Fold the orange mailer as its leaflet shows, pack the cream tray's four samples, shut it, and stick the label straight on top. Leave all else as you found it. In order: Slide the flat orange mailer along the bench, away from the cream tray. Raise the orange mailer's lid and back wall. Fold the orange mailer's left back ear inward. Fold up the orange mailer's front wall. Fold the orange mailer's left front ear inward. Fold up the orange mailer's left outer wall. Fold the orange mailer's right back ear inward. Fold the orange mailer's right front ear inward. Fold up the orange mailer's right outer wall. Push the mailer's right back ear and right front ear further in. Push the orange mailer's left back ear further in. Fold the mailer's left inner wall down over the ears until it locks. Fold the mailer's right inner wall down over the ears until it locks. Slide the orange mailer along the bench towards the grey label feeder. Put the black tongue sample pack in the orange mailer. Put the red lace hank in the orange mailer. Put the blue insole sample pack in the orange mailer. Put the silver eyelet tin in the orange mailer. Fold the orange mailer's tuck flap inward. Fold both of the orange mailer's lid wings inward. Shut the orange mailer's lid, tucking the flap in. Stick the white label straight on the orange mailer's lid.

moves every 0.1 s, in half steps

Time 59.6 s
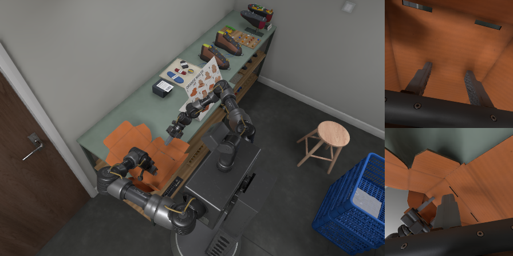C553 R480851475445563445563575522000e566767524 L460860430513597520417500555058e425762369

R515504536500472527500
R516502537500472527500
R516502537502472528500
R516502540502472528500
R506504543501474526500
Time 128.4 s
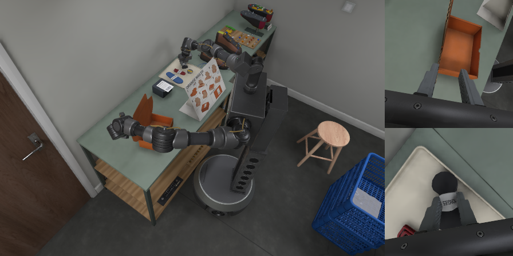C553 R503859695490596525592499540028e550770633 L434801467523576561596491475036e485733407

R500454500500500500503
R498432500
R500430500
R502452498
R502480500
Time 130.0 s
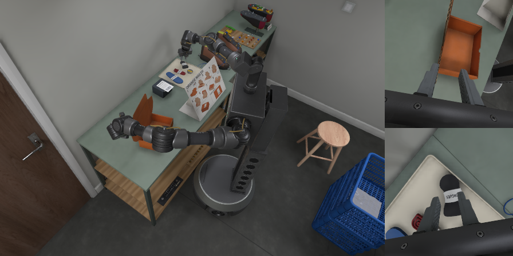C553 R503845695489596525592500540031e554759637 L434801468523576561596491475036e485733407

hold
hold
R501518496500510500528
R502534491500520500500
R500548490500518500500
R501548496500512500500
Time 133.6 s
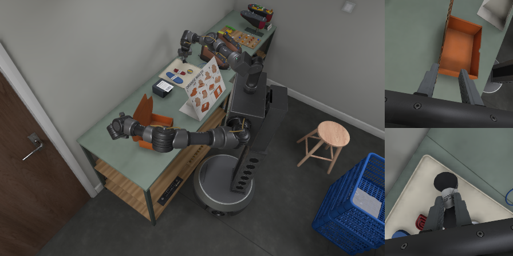C553 R503845693492596527596500529019e554759637 L434801468523576561596491475036e485733407

hold
hold
hold
R496496480500492500500
R490492455500484500500
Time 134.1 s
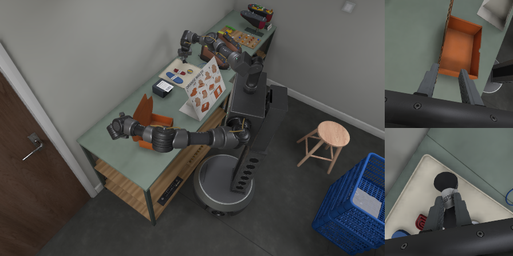C553 R503845692492596526595500530019e554758638 L434801468523576561596490475036e485733407

R483484424500472500500e545460527
R481480404500466500500
R478480390500460500500
R476482389500460500500
R475482387500458500500
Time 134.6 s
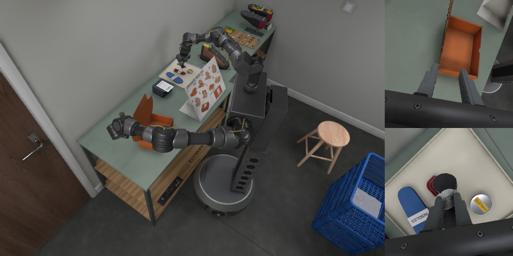C553 R499841672485596524585500553019e564750643 L434801468523576561596491475036e485733407

R476480389500458498500
R478482388498458498500
R476480389498458500500e486482493
R478482390498458500500e484482491
R478482390500458500500e479482488
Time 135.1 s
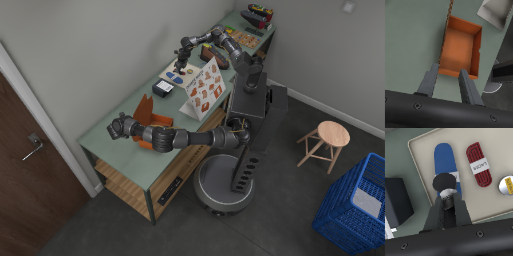C553 R492836641477596516557500582019e563746642 L434801468523576561596490475036e485733407

R478482390500460498500e468484482
R478482388500460498500e463486479
R475482387498458500500e462482477
R477484384498458500500e458488474
R477484384500458500500e452488469
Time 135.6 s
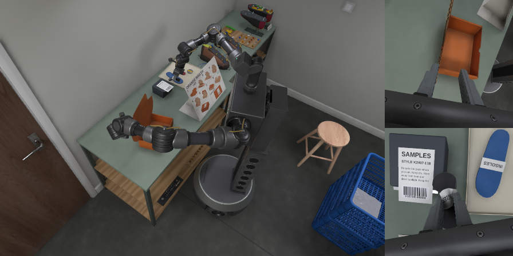C553 R487832613473596507525500597019e554742637 L434801468523576561596490475036e485733407

R477486384500458500500e447488462
R476490380500458500500
R476492380498460498500
R476494380498460498500
R476496382500458500500
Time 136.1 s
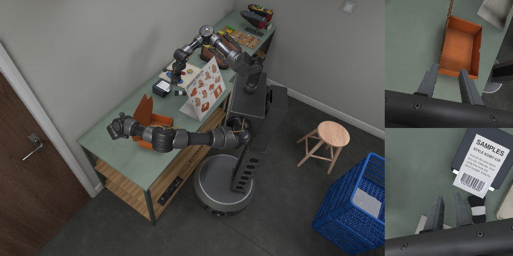C553 R481829584473596498490500600018e540740626 L434801468523576561596490475036e485733407

R476498382500458500500e439492437
R476500382500458500500
R475502385500460500500
R477504386498460500500
R478504390498458500500
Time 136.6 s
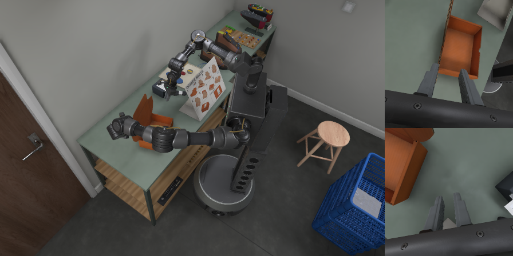C553 R475830555475596488456500590018e525740609 L434801467523576561596491475036e485733407

R479506392500458500500
R478506390500458500500e456500420
R478504388500460500500
R478504390500460500500
R478506388500458500500
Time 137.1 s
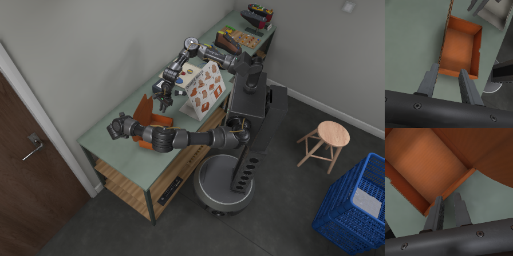C553 R469831528482596481427500568018e514741588 L434801468523576561596491475036e485733407

R478506390498458500500
R480506388498458500500
R479506386500460500500
R480510388500460500500
R480524400500464500500
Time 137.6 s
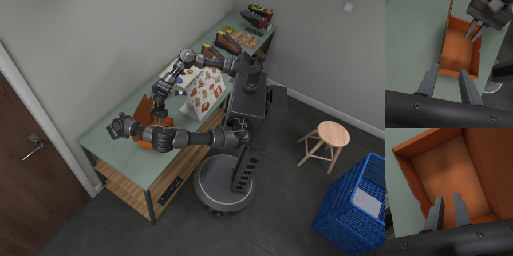C553 R464833500490596475408501538018e508743562 L434801468523576561596491475036e485733407

R485544419500472502500
R491564449498484502500
R495576477498492500500
R497582497
R500580502
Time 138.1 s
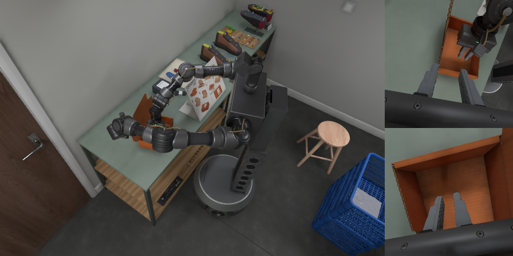C553 R462848488494596473403501524018e508756546 L434801468523576561596491475036e485733407

R500568502
R500550500
R500528500
hold
hold
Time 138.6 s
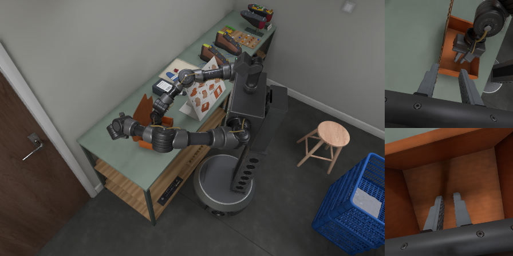C553 R462859488494596473403500525018e509764544 L434801467523576561596491475036e485733407

hold
hold
R500470500
R500438500
R500410502
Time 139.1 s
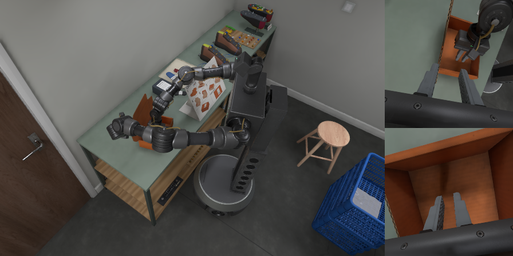C553 R461852488493596473403500525018e508760545 L434801467523576561596490475036e485733407

R504400507500502500540
R511400530502508498540
R518412555503518497540
R526432582505526495540
R532448600505530495528
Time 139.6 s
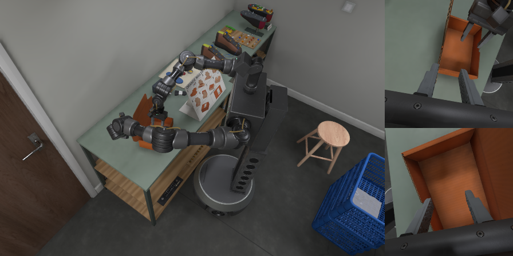C553 R465832498492597476406501535056e508742559 L434801467523576561596490475036e485733407

R536456609505532493500e516458603
R537460606505532493500e524456599
R536462607505534493500
R536466609505534493500
R536470611505534493500
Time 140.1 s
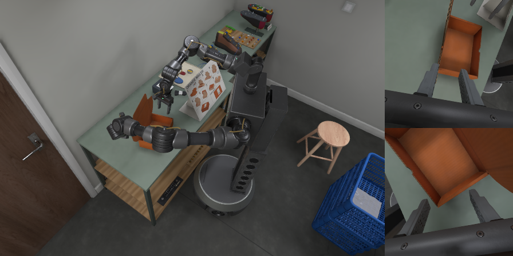C553 R474821527491598483422504562070e514733584 L434801467523576561596491475036e485733407

R537478613505536493500
R539488614507536492500
R539494614507536492500
R539502612507534492500
R537508613505534493500
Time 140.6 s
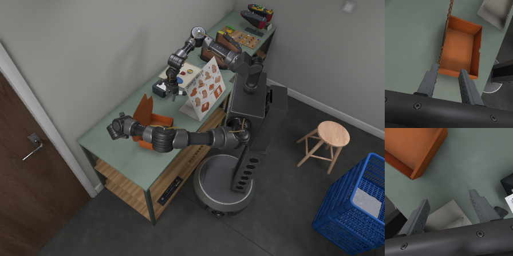C553 R484819555492599490445504583070e525730605 L434801468523576561596491475036e485733407

R537518613505534493500e547504567
R536524611505534493500
R538532608507534492500
R536536609507534492500
R536540609507534492500
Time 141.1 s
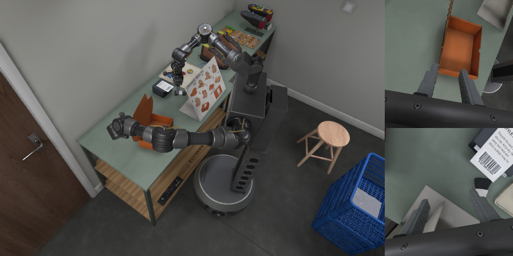C553 R493826583496600496471503596070e537734622 L434801468523576561596491475036e485733407

R536540607505534495500
R537542605505534495500
R533544597505530495500e543524540
R525556570503520495500e523526522
R513566540503512497500
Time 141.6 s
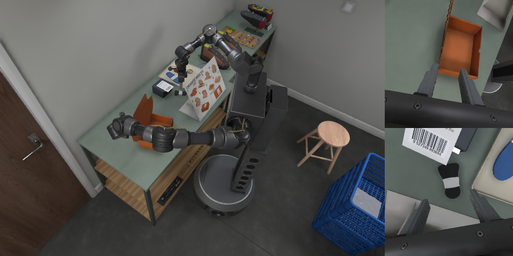C553 R500838605500600499495501600070e548741632 L434801468523576561596491475036e485733407

R503566514
R500554502
R500530498
hold
R500500500
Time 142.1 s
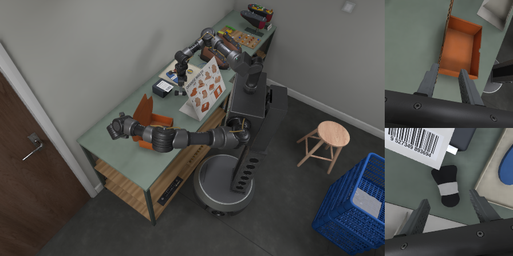C553 R501847606500600501496499600070e546747632 L434801468523576561596491475036e485733407

hold
hold
R498524498500502500496
R496546499
R496556499500502500500
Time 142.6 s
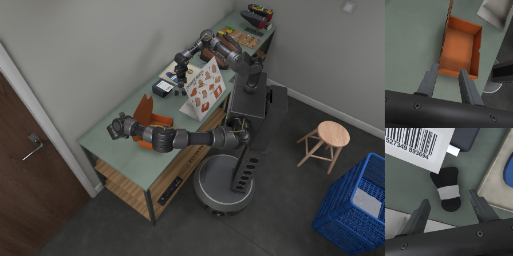C553 R500853605500600501497499600066e545750631 L434801468523576561596491475036e485733407

R494548501
R498540500500502500500
R500534500
R500520500
R500508500
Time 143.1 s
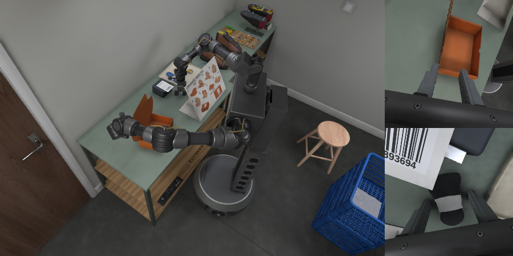C553 R499861606500600500498500600066e543756630 L434801468523576561596491475036e485733407

hold
hold
R500504500500500500484
R500506500
hold
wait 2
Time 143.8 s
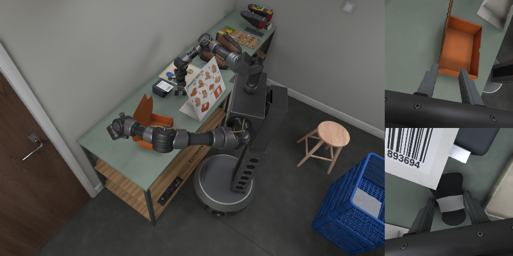C553 R499861605500600500498500600051e543757630 L434801467523576561596491475036e485733407

hold
hold
hold
R499504504502500500491
R499502504502500500483
hold
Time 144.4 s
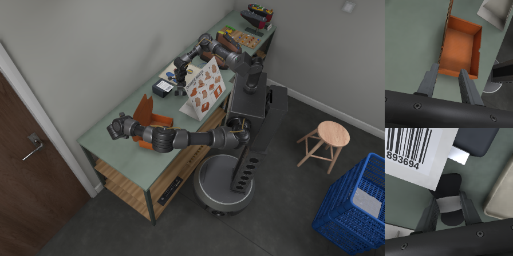C553 R499861605500600500498500600034e543756630 L434801467523576561596491475036e485733407

R501500504
R501500504502500500497
hold
hold
R500500500500502500493
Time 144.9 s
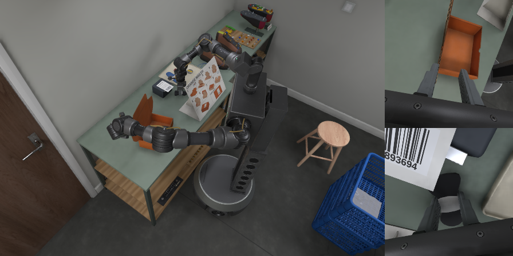C553 R499861606500600500498500600025e543756630 L434801468523576561596491475036e485733407

hold
hold
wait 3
R502490500
R502478500
R506468501
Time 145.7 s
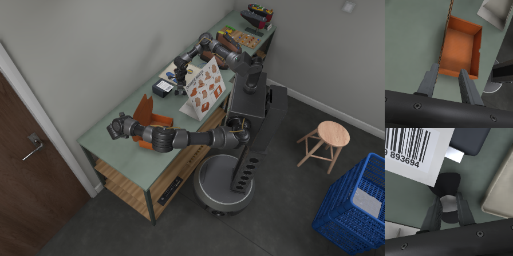C553 R499858606500600500499500600025e543755630 L434801468523576561596490475036e485733407

R515466501
R520466500
R521470502
R515480501
hold
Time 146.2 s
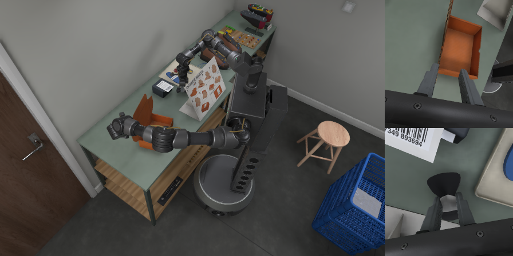C553 R503852606500600500499500600025e547751633 L434801468523576561596491475036e485733407

hold
hold
hold
hold
hold
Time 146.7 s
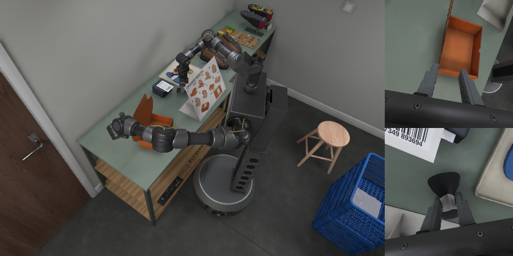C553 R503852606500600500499500600025e547751633 L434801468523576561596491475036e485733407

hold
hold
hold
hold
hold
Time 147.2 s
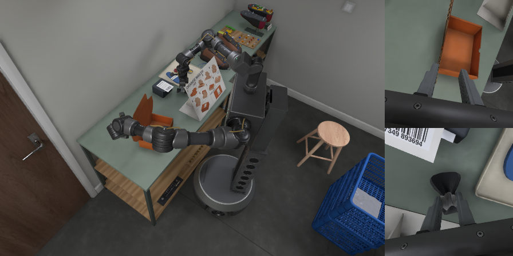C553 R503852606501600500499500600024e547751633 L434801468523576561596491475036e485733407

hold
hold
hold
hold
hold
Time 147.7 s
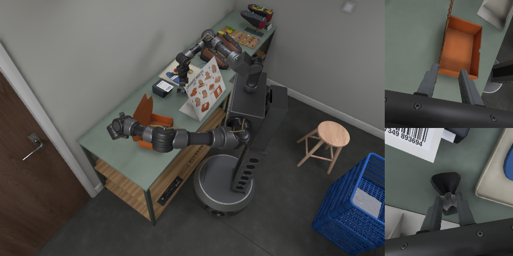C553 R503852606501600500499500600024e547751633 L434801468523576561596491475036e485733407

hold
R500500500500500502497
hold
R500500500500500500497
hold
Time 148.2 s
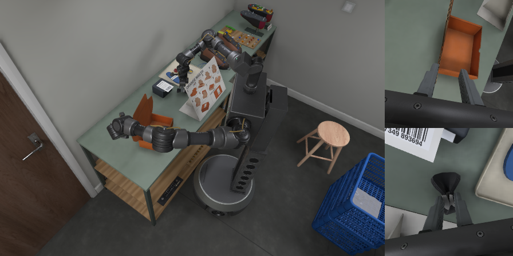C553 R503852606500600500499500600020e548751633 L434801468523576561596491475036e485733407

R500500500500500500497
hold
R502500500500500500497
hold
R500498500500500500497
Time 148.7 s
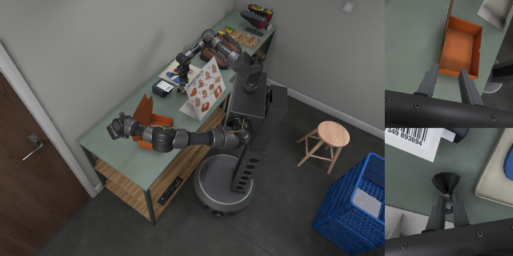C553 R503852606500600500499500600011e548751633 L434801468523576561596491475036e485733407

hold
R500500500500500500497
hold
R500500500500500500497
hold
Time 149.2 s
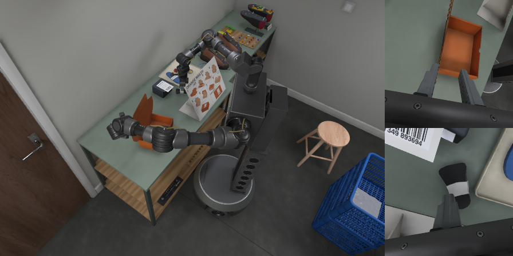C553 R503852606500600500499500600000e548751633 L434801468523576561596491475036e485733407

hold
hold
hold
R495502505500502500540
R488506511500504500540
R483508514500506500540
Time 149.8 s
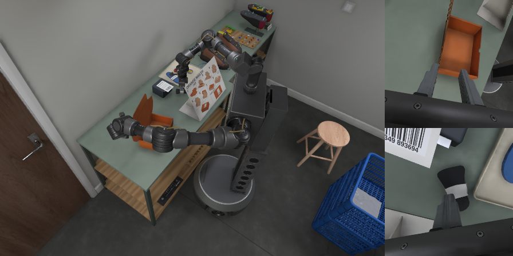C553 R502852607500600500500500600006e547751633 L434801468523576561596491475036e485733407

R481506514500508500540e490500494
R482504512500508500540e490500494
R488506509500506500528e493502495
R493514506e493508497
R498522502e493510497
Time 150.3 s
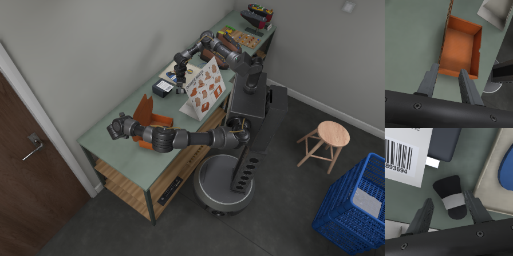C553 R498855610500600500505500600056e545752631 L434801468523576561596491475036e485733407

R500524500
R502526500
R500524500
R500522500
R500514500
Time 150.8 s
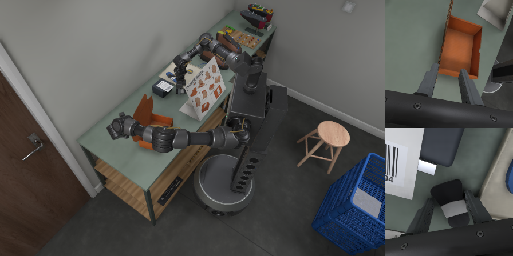C553 R498860609500600500505500600056e544756630 L434801468523576561596491475036e485733407

hold
hold
R500500500500500500496
hold
hold
R500500500500500500496
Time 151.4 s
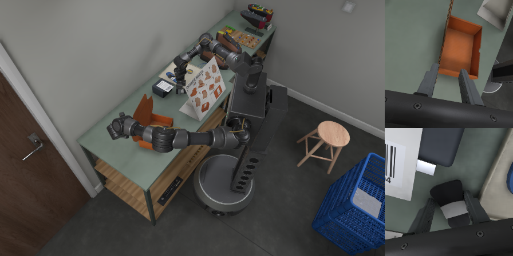C553 R499861609500600500505500600052e544756630 L434801468523576561596491475036e485733407

hold
R500500500500500500496
hold
R500500500500500500497
hold
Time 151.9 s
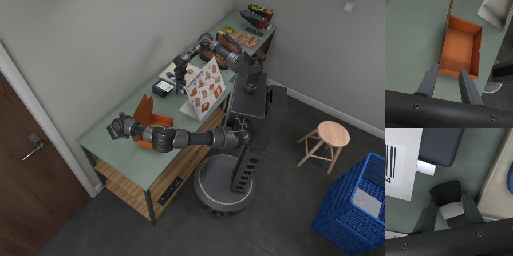C553 R498861609500600500505500600041e544756630 L434801468523576561596491475036e485733407

hold
R500500500500500500496
hold
R500500500502500500496
hold
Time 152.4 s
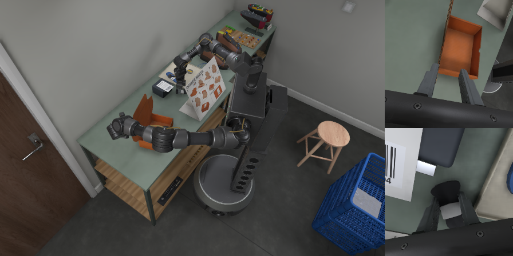C553 R498861609500600500505500600033e544756630 L434801468523576561596491475036e485733407

R500500500500500500496
hold
R502500500500500502497
hold
R502500500500500500496
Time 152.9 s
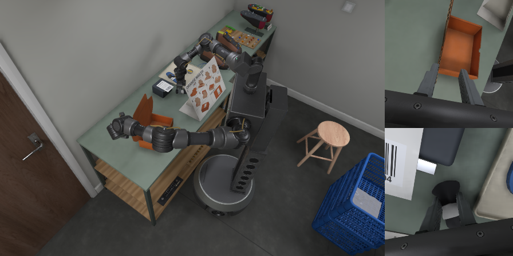C553 R499861609500600500505500600026e544756631 L434801468523576561596491475036e485733407

hold
R500500500500500500496
hold
R500500500500500500496
hold
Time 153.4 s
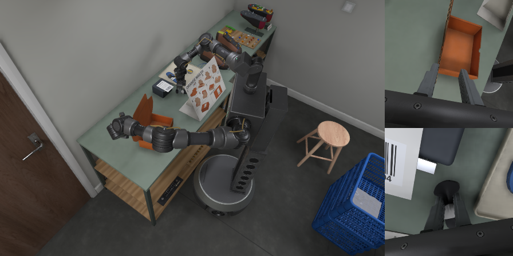C553 R499861609500600500505500600017e544756631 L434801468523576561596491475036e485733407

R500500500500500500497
hold
R500502500500500500496
hold
R500502502500500500497
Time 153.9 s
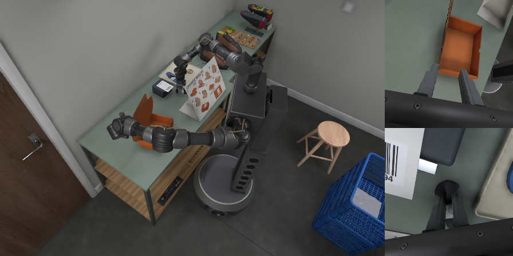C553 R498861609500600500505500600013e544756631 L434801467523576561596491475036e485733407

hold
R500502502500500500497
hold
R500504500500500500497
hold
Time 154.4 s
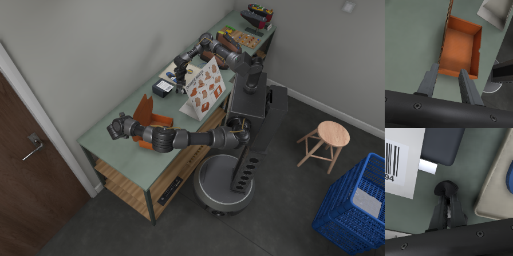C553 R498860609500600500505500600007e544756631 L434801467523576561596491475036e485733407

hold
hold
hold
hold
R502492502
R504480501
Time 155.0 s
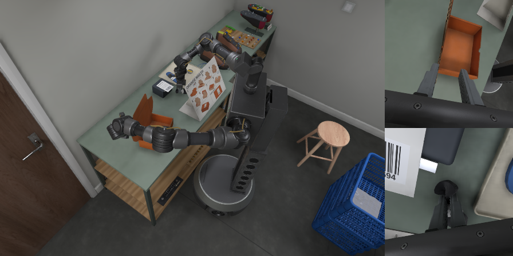C553 R498860609500600500505500600007e544755631 L434801467523576561596491475036e485733407

R512470499
R522464497
R528460498
R528464498
R518478500
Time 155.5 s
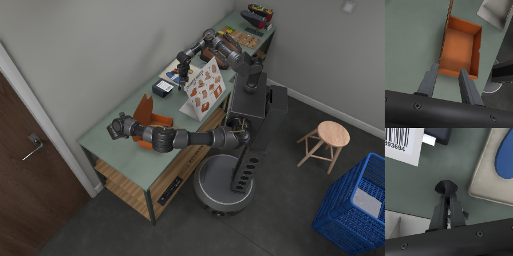C553 R504851609499600500505500600007e549750634 L434801468523576561596491475036e485733407

hold
hold
hold
hold
R502494500
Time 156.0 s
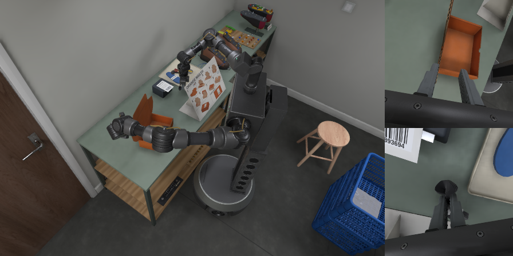C553 R504851609500600500505500600007e550750635 L434801468523576561596491475036e485733407

R502468500
R499442494500498500500
R489436468498486502500
R479450441495472505500
R470468420493464508500e468474474
